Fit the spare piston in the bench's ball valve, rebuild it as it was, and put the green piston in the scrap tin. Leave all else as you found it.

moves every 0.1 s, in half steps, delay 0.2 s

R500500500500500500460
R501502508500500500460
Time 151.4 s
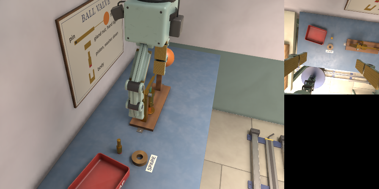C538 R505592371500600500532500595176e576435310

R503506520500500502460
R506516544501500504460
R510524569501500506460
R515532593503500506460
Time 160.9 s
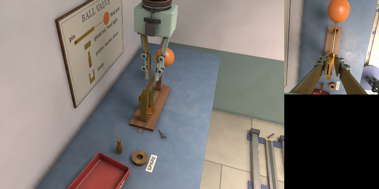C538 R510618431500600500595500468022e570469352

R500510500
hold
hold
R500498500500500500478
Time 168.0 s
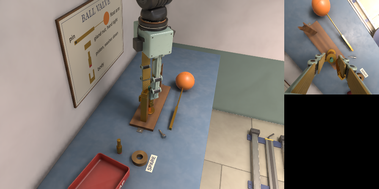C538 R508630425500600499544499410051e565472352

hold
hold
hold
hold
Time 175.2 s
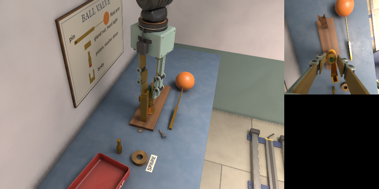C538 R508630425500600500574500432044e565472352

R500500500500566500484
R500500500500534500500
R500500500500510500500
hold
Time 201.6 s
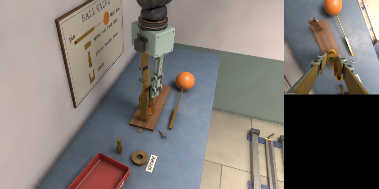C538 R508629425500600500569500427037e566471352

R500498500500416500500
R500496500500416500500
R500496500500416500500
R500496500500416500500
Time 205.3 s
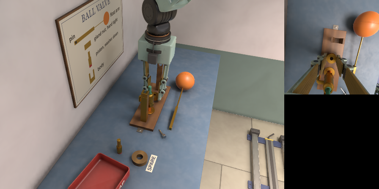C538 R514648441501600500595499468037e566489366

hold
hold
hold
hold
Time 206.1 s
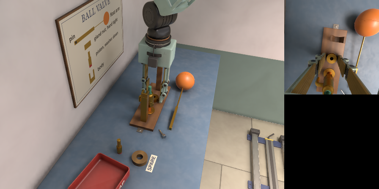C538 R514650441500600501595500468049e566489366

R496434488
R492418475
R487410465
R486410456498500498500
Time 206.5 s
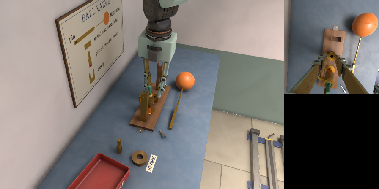C538 R513642440500600501595501468027e567484363

R485416454
R486428458
R486446462
R490472469
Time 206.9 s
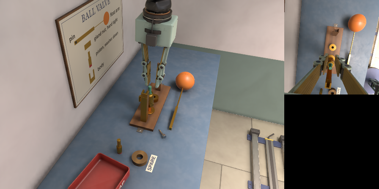C538 R511623432499600502595501468026e569470354

R492494475
R496512486
R499516494
R500510500
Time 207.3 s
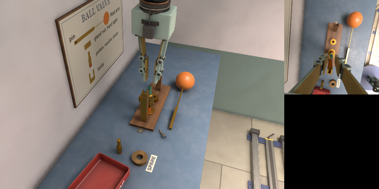C538 R508616425500600501595500468026e569465348

hold
hold
hold
R500512500
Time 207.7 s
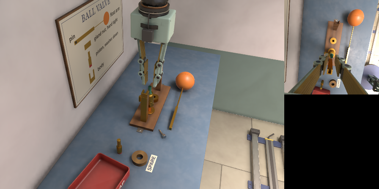C538 R508618425500600501595500468026e568466349

R500522500
R500532500
R500534500
R500530500
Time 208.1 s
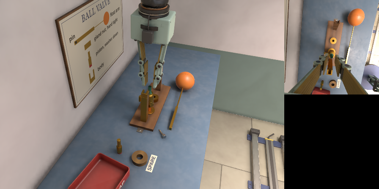C538 R508620425500600500595500468026e568467349

R500522500
hold
R500502500
hold
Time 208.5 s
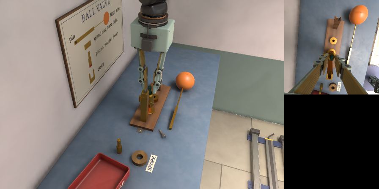C538 R508626425500600500595500468026e566470351

R500500500500500500474
hold
hold
hold
hold
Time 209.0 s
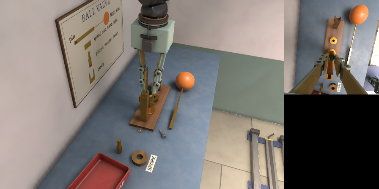C538 R508627425500600500595500468017e566470351

hold
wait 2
R500488500
R500474500
R500454500
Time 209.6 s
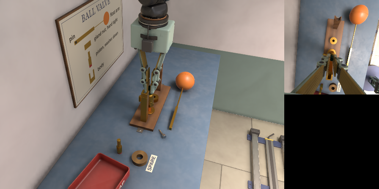C538 R508627425500600500595500468010e566470351

R500432500
R500422500
R498404498
R494400489
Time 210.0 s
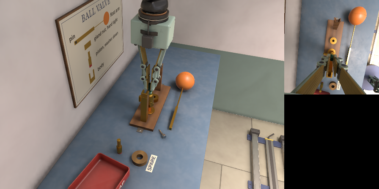C538 R508622425500600500595500468010e568467349

R492412475
R483458454
R474480433
R466510416
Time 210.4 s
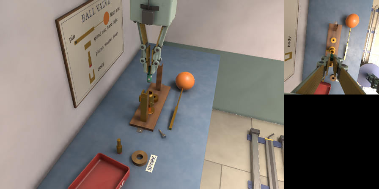C538 R507602423499600501595501468010e572458343

R463526406
R465554412498500500500
R471570423
R477584439
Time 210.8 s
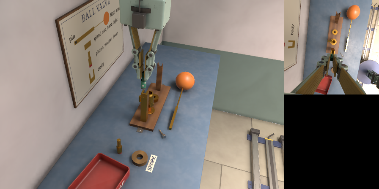C538 R501602407500600502595500468010e568453333

R481596452
R487602467
R491598479
R496584488
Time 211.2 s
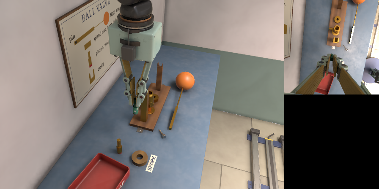C538 R495619393501600501595500468010e560457331

R499570494
R500546498
R500528498
hold
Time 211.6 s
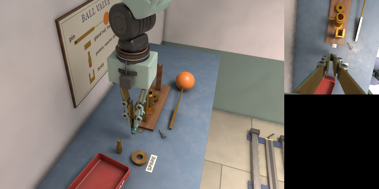C538 R494637390500600500595500468010e553466336

R500502500
hold
hold
R500506500
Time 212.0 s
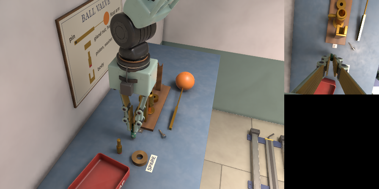C538 R494641390500600500595500468010e552468336

R500510500
R498514500
R500510500500500500514
R500506500
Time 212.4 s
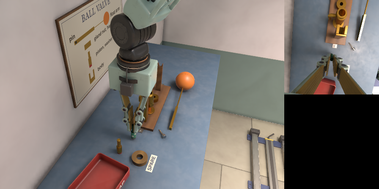C538 R494642390500600500595500468010e552469337

hold
hold
hold
hold
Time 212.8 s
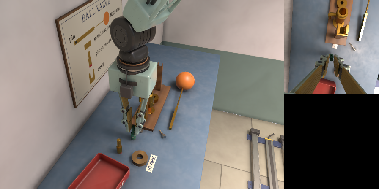C538 R494643390500600500595500468024e551470337

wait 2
R500490500
R500478500
R497458496
R493446491
R480444473
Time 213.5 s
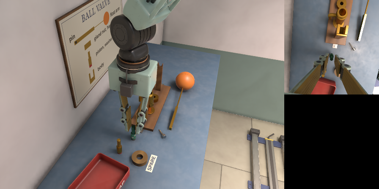C538 R494641390500600500595500468024e552469337

R465454454
R456472444
R458488443
R468514456
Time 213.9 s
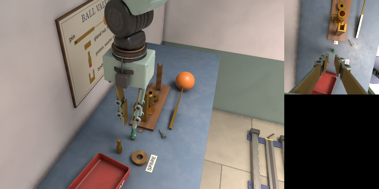C538 R490631385499600500595501468024e553462330

R478530471
R490532487
R495522497
R500508500
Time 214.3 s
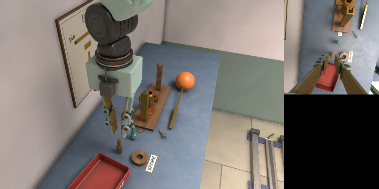C538 R483632376500600501595500468024e548463325

R500504500
hold
hold
R500510500
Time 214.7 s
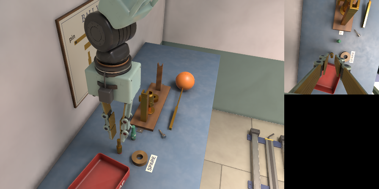C538 R483635375500600500595500468024e547465326

R500520500
R500532500
R500534500
R500530500
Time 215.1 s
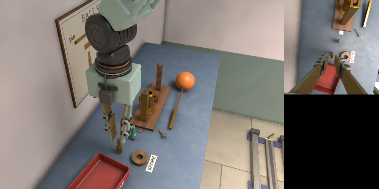C538 R483637375500600500595500468024e546466326

R500520500
R502508500
hold
hold
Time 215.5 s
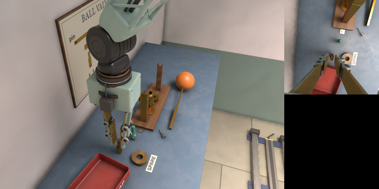C538 R483643375500600500595500468024e544469328

R500500500500500500475
hold
hold
hold
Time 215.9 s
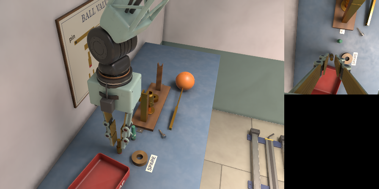C538 R483643375500600500595500468024e544469328

hold
hold
hold
hold
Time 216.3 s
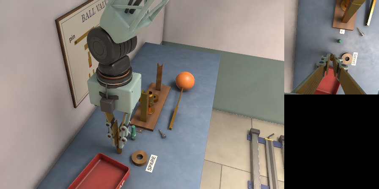C538 R483643375500600500595500468010e544469328

R500486500
R500470502
R505442509
R511424521
R519412538
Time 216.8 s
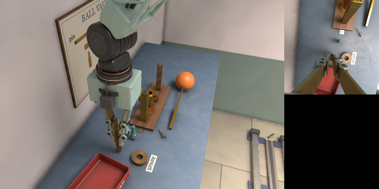C538 R483639375500600500595500468010e545468327

R526410555
R532416566
R537422574
R539432579
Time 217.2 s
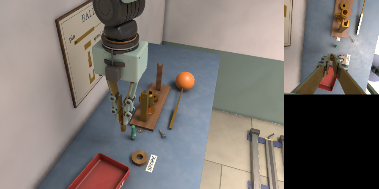C538 R487622384499600500595501468010e554459327

R542436581
R542440585
R545448587
R545464591
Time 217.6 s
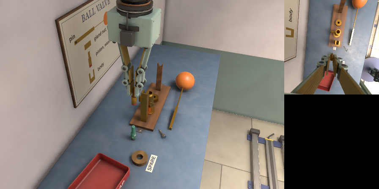C538 R496607400499600499595500468010e563455331

R545484589
R537520576
R528550559
R517566536
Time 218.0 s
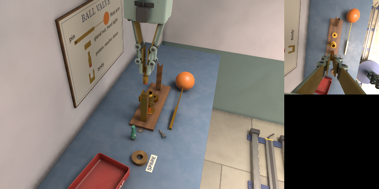C538 R505601418500600499595500468010e570456339

R508564517
R502548502
R500532498
R500512498
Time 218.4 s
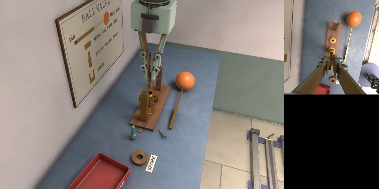C538 R508613425500600499595500468010e570464347

hold
hold
R498506500
R498512500
R498516500
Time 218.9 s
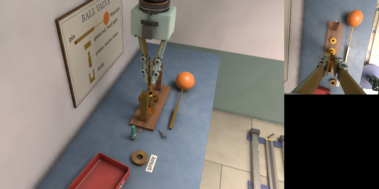C538 R508616425500600500595500468010e569465348

R500516500
R500522500
R500530500
R500532500
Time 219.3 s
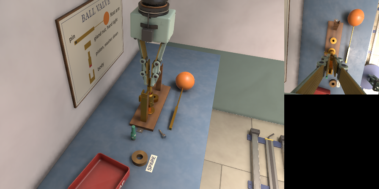C538 R508619425500600500595500468010e568466349

R500528500
R500520500
R498514500
R500508500
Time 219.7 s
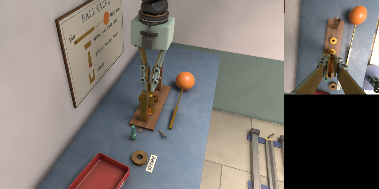C538 R508625425500600500595500468010e567469351

hold
R500502500
hold
R500502500500500500513
hold
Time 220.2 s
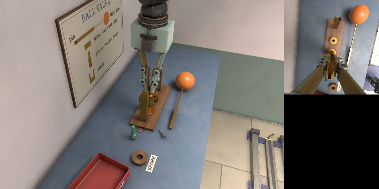C538 R508627425500600500595500468010e566470351

hold
hold
R500500500
hold
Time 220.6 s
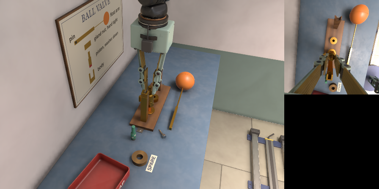C538 R508627425500600500595500468024e566470351

hold
R500488500
R500476500500500500528
R500460502
R501456506
R504472516498498500500
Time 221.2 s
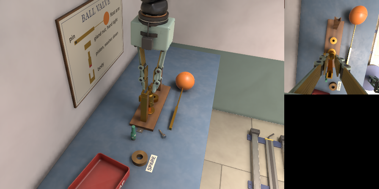C538 R508624425500600500595500468024e567469351

R510500527498496500500
R514540542500494500500
R517564550500494500500
R519578552
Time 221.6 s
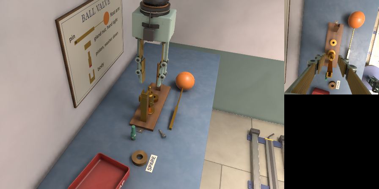C538 R509620429500600500595500470052e569468351

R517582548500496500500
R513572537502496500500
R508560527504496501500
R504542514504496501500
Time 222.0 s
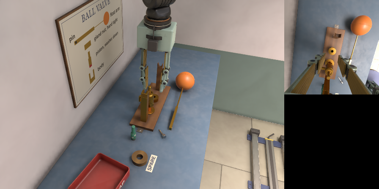C538 R513635439500600498596499473052e568480361

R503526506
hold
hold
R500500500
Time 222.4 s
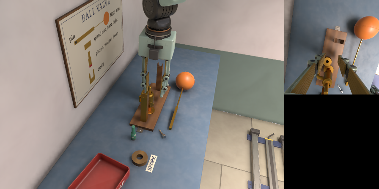C538 R514643441500600499597500475052e567486365

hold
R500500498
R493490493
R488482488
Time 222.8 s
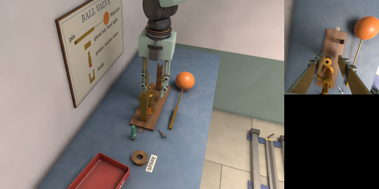C538 R514644441500600500597500475052e567486365

R481474482
R477474479
R479494481
R486518486
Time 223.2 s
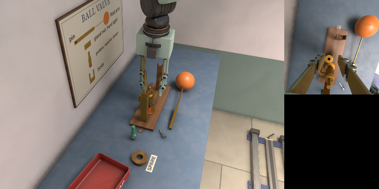C538 R511640439500600500597500475052e566484363

R493530493
R495524497
R498512500
R500504500
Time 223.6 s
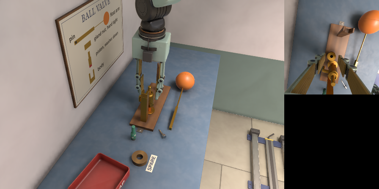C538 R508643436500600500597500475052e564485361

hold
hold
R500508500
R500516500
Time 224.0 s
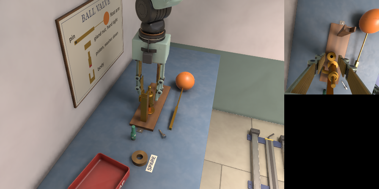C538 R508644436500600500597500475052e563485362

R500524500
R498528500
R500524500
R500518500
